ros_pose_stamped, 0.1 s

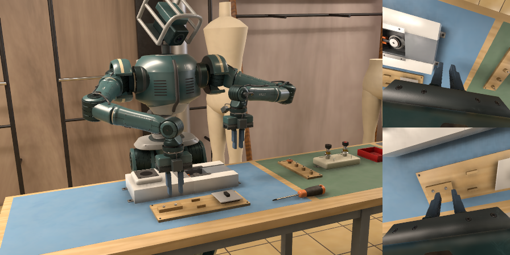R 538 -139 75, 1 1 -100, 1 100 1, 26. L 342 185 135, -1 -1 -100, -1 100 -1, 17. Base. Camera 1665 -469 556, -92 32 -23, 34 94 -3
right_pose: {position: {x: 0.5379, y: -0.1394, z: 0.0749}, orientation: {x: 0.003, y: 1.000, z: 0.003, w: 0.003}}
right_gripper: {position: 0.0262}
left_pose: {position: {x: 0.3421, y: 0.1852, z: 0.1354}, orientation: {x: 0.005, y: -1.000, z: 0.006, w: 0.004}}
left_gripper: {position: 0.0169}
base: {forward: 0.0000, left: 0.0000, turn_left: 0.000}

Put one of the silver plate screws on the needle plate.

right_pose: {position: {x: 0.5402, y: -0.1402, z: 0.0741}, orientation: {x: 0.003, y: 1.000, z: 0.002, w: 0.005}}
left_pose: {position: {x: 0.3420, y: 0.1852, z: 0.1353}, orientation: {x: 0.005, y: -1.000, z: 0.006, w: 0.004}}
base: {forward: -0.0001, left: -0.0002, turn_left: 0.000}
